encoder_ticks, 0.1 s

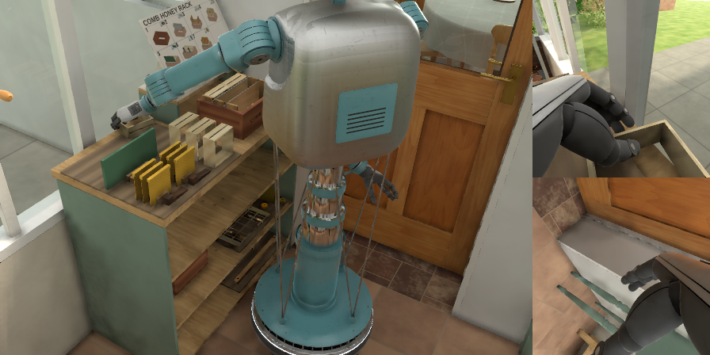R joints 31 13 -121 45 -110 76 -68, 60 -292 608, -85 -6 -52, 23 -93 -27, 96, tips 15 -12 123, 21 106 124, 4 106 125. L joints 43 51 -67 70 10 -73 166, 513 556 852, 60 24 -77, 37 -93 -1, 16, tips 15 -31 124, 24 -62 126, 7 -63 125. Torso joints 386. Base. Camera -1209 752 1822, 74 -33 -58, -39 -92 3
2399,2199,666,2563,794,2913,1275,96,15,-12,123,21,106,124,4,106,125,2537,2630,1284,2848,2167,1212,3941,16,15,-31,124,24,-62,126,7,-63,125,386,0,0,2048

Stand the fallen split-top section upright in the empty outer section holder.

2398,2198,666,2561,794,2913,1273,96,15,-12,123,21,106,124,4,106,125,2533,2626,1288,2841,2163,1216,3941,16,15,-31,125,24,-62,126,7,-63,125,386,0,0,2048
